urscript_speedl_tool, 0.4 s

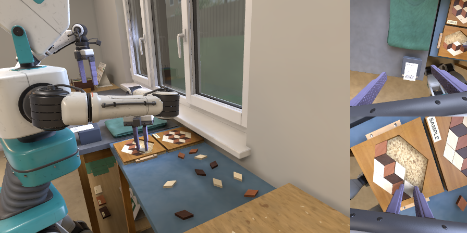R -183 470 944, 0 100 0, 100 0 -6, 28. L -472 189 1204, 0 100 0, 69 0 -72, 128. Base. Camera 505, -2 33 94, 100 6 0

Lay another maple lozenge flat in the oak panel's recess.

speedl(in_tool([-0.006, -0.009, 0.008, 0.00, 0.00, 0.01]), a=5) # right
rq_move(255) # right
speedl(in_tool([0.000, 0.000, 0.000, 0.00, 0.00, 0.00]), a=5) # left
rq_move(0) # left
set_base([0.000, 0.000, 0.000])
